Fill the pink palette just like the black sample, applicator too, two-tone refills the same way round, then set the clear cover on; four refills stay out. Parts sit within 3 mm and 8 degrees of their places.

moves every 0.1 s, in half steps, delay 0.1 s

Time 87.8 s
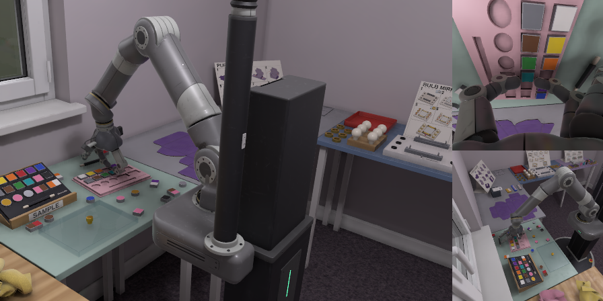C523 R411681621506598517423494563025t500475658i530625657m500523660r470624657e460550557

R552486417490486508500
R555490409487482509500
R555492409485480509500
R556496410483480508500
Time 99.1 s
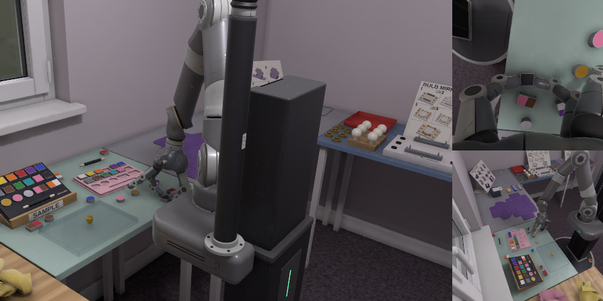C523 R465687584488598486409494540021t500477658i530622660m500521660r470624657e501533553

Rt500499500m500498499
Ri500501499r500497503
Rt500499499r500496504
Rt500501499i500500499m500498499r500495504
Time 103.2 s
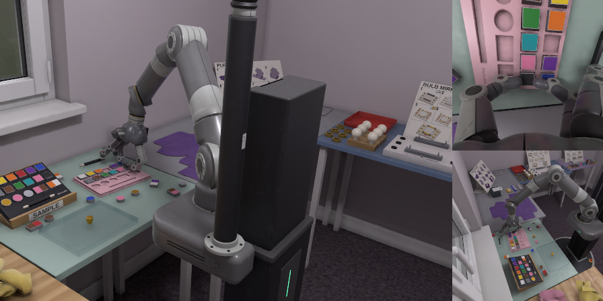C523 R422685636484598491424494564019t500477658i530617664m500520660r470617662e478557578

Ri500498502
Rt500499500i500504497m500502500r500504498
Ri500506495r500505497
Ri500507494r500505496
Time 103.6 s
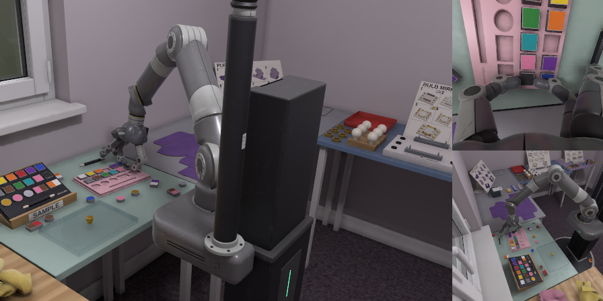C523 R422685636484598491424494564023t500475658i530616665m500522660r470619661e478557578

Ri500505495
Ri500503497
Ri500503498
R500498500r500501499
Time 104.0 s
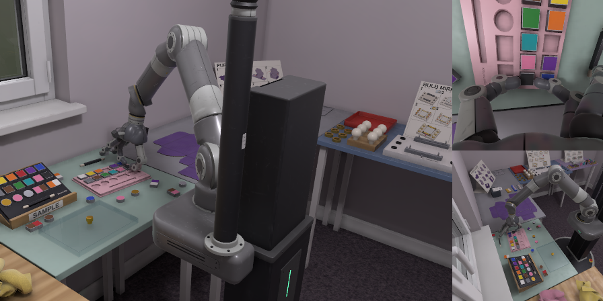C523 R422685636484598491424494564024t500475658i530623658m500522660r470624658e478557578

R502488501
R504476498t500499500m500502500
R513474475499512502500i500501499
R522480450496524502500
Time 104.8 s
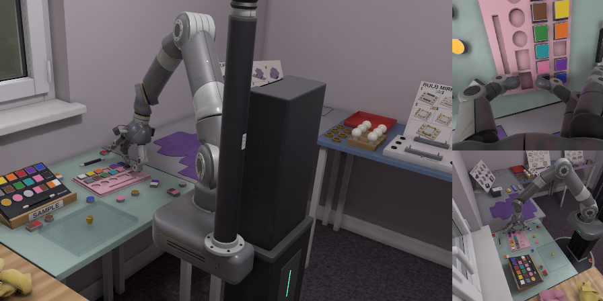C523 R428680624479598493440493579026t500474658i530623659m500524660r470625657e484546569

R522498446498534503500
R521498447497534505500i500503497
R521498447497534505500
R520500446499534506500
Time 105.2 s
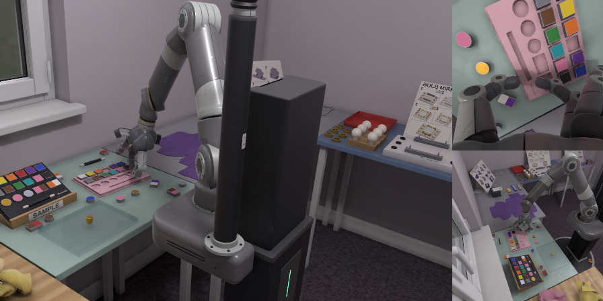C523 R432679613474597498463492593027t500474658i530623659m500524660r470625657e488539560

R521500444500534504500
R522502443500534504500
R522504443500532504500
R521506447500528504500
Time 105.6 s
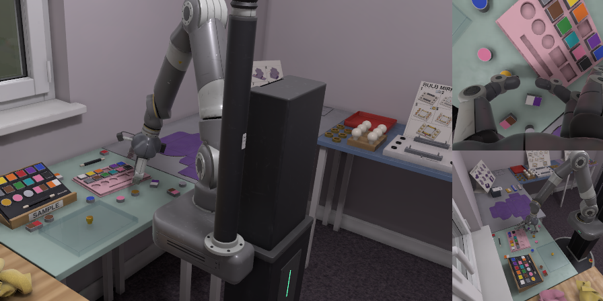C523 R437679600471596505489492599027t500474658i530622659m500524660r470625657e492533551

R515506457501520503500
R512508470501512503500
R505506484
hold
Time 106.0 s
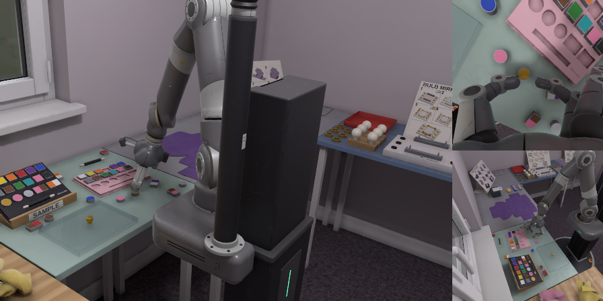C523 R440680591469595510506491599027t500474658i530622659m500524660r470625657e495530546

R500500500
hold
R500500500
R497508501
R494516499
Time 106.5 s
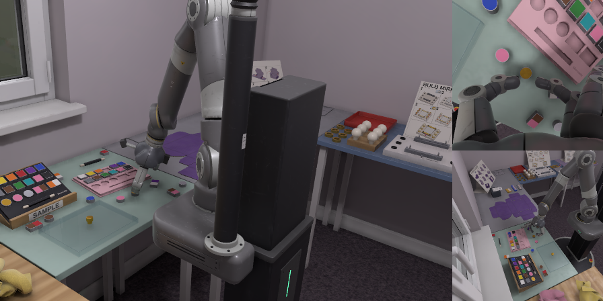C523 R441681591469595510506491599027t500474658i530622659m500524660r470625657e495530546

R493520500
R491522499
R493518500
R497512501
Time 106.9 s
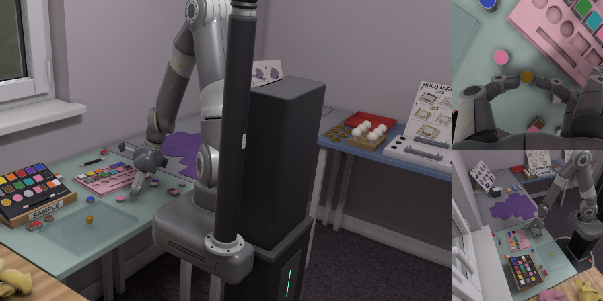C523 R439685590469595510506491599027t500474658i530622659m500524660r470625657e494532551

R499504502
hold
hold
Rt500505500i500502498m500494500
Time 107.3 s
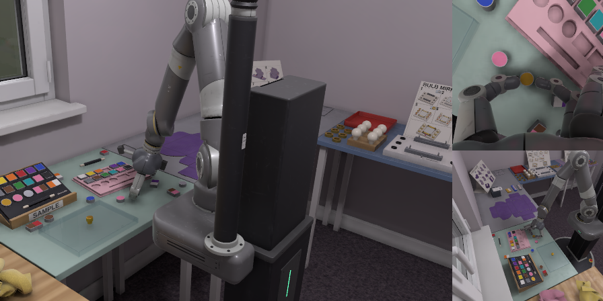C523 R438686591469595510506491599027t500474658i530622659m500524660r470625657e493533553

hold
Rm500494500
Rt500499500i500503497m500499499
R500502500t500499499i500502498m500497498r500498502
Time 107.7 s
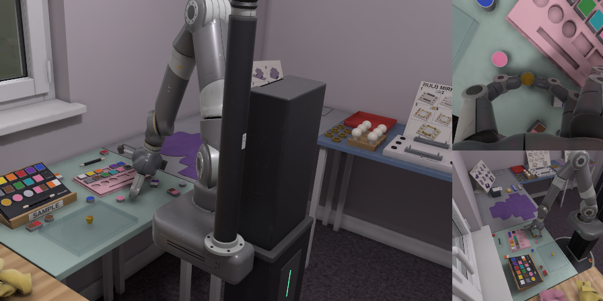C523 R438686591469595510506491599020t500477658i530621660m500520661r470625657e493533553

Ri500501499r500496504
Rt500501499i500501499r500495504
Ri500501499
hold
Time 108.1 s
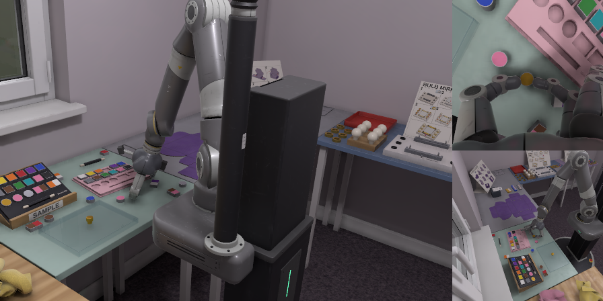C523 R438687591469595510506491599020t500476658i530619662m500519660r470620661e493534553

Rr500499501
hold
R500498500
R501496498
R503488499
R507478500
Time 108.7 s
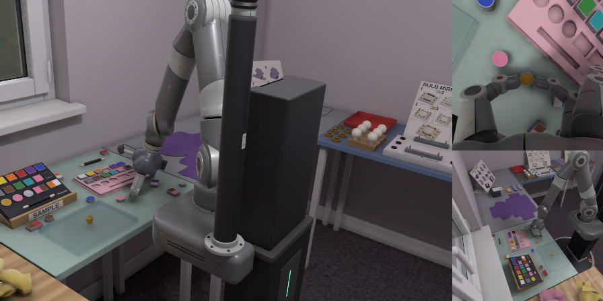C523 R439686590469595510506491599020t500476658i530618663m500519660r470618662e494533552

R488474504500506500500
R450478509498514499500e462496474
R420484514499522497500e444504479
R416490513501526498500e436508481
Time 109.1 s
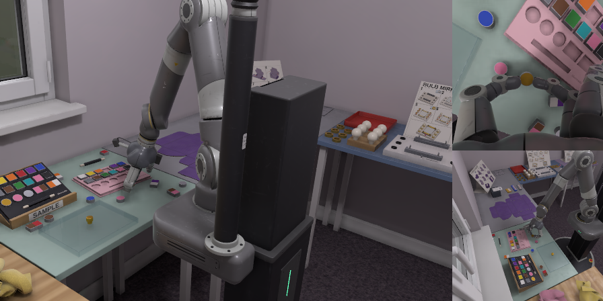C523 R432681592470595512513492599020t500476658i530618663m500519660r470618662e491531547

R419492513502526501500e435512480
R416496513500528500500e432516481
R411500515501530498500e427522480
R422502512503524499500e437522484
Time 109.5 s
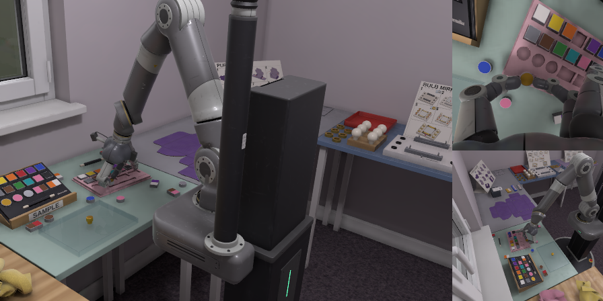C523 R414680595474595517534492594020t500476658i530618663m500519660r470618662e476534543

R446504506502514501500e455518488
R473504505
R492502502502502501500
hold
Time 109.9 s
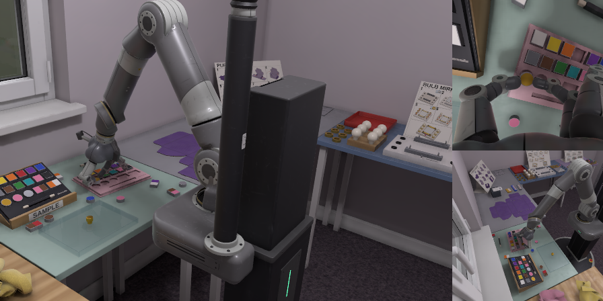C523 R403681597476595520542491590020t500476658i530618663m500519660r470618662e466538541

hold
R500502500
R499506502
R499510502
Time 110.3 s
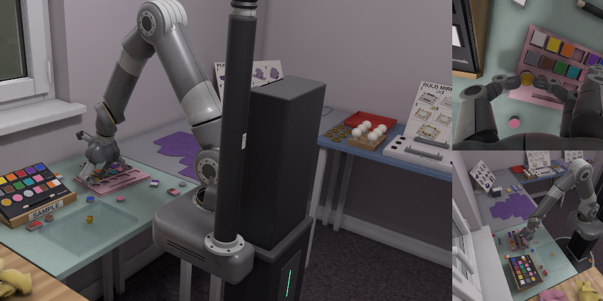C523 R403681597476595521543491590020t500476658i530618663m500519660r470618662e466538540

R500512500
R500512500
R500510500
R502510501
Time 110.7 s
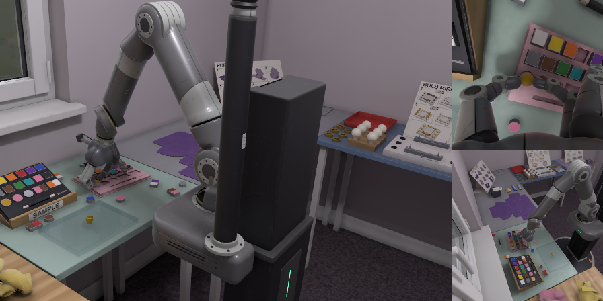C523 R403683597476595521543491590020t500476658i530618663m500519660r470618662e464539542

R502508501
R500508500i500502498m500499500
Rt500501500i500501499
Rt500499500i500501499m500501500
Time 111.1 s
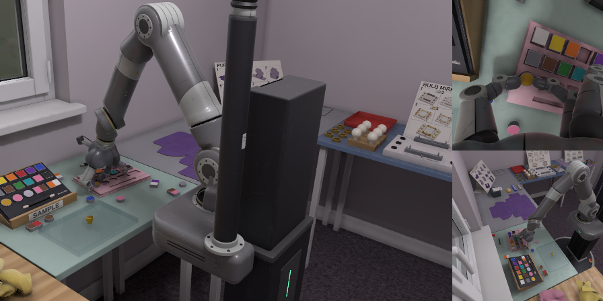C523 R403685597476595521543491590020t500476658i530617664m500519660r470618662e463540543

Rt500497500m500502500
hold
Rt500499500i500506495m500503500r500503498
Rt500501500i500505496r500505496
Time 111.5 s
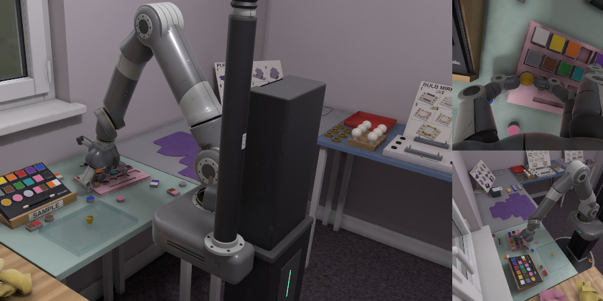C523 R403685597476595521543491590024t500474658i530615665m500521660r470619662e463540543

Ri500505496r500504496
Ri500505496r500503497
Ri500505495
hold
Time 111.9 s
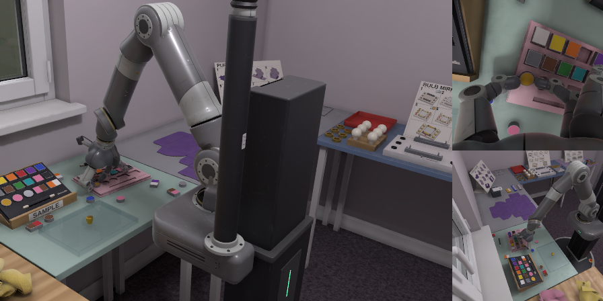C523 R403685597476595521543491590025t500475658i530621661m500523660r470623658e463540543

R500498500i500504496
R504486498
R511476493498502499500t500499500i500505496m500501500
R535476477495508492500i500505496
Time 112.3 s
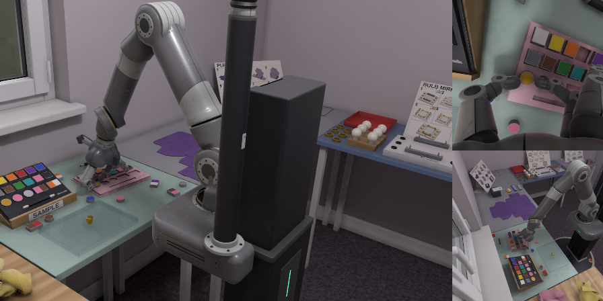C523 R404683597476595521543491590025t500475658i530621661m500523660r470624657e464540542

R554486463492514486500
R551492464489520479500
R541494472487524475500
R531496477484526476500
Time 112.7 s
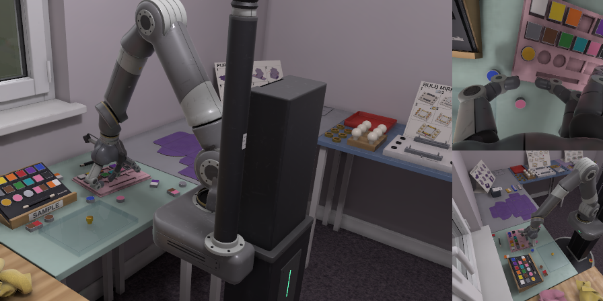C523 R414680590489598517552492585026t500474658i530624658m500524660r470624657e466536534

R526498481483526475500
R522498483482526477500
R520500484482526477500
R520500487481526478500
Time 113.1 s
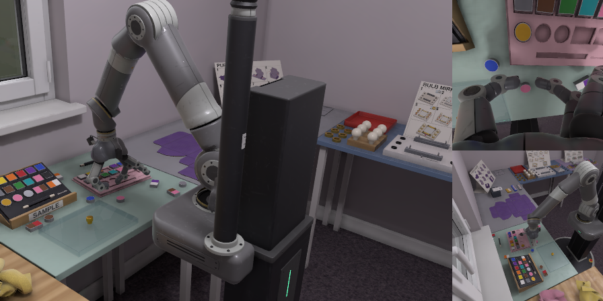C523 R420680585507600504567492574026t500474658i530624658m500524660r470624657e461538531

R519502488478526479500
R518504490478526482500
R516504489479524484500
R515504491484516488500
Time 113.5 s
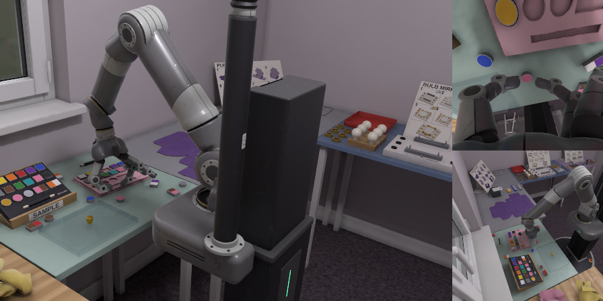C523 R425680582521597486579492560026t500474658i530624658m500524660r470624657e455543535

R514506492491510492500
hold
hold
hold
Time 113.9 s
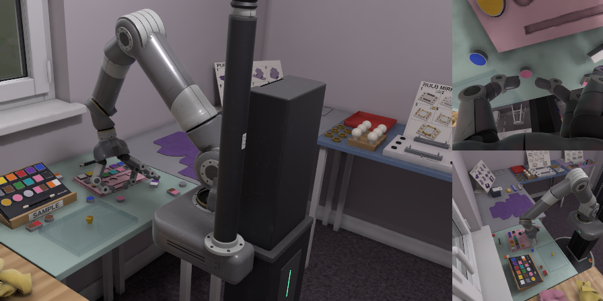C523 R427681580524595479583491555026t500474658i530624658m500524660r470624657e452546538

R502508497
R503516495
R504522493
R503522495
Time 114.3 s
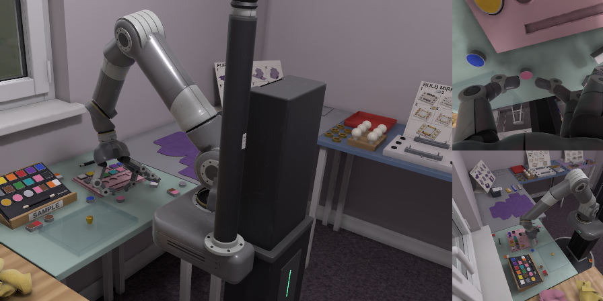C523 R428683580524595479583491556026t500474658i530624658m500524660r470624657e452546538

R503518495
R502512497
R501506498
hold
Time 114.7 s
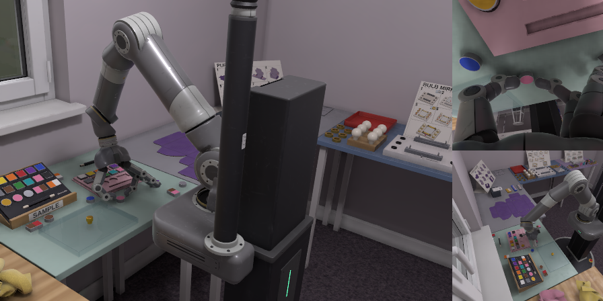C523 R428687579524595479583491556026t500474658i530624658m500524660r470624657e450548539

hold
Rt500505500m500495500
hold
Rt500505500m500495500
Rt500499500m500499500
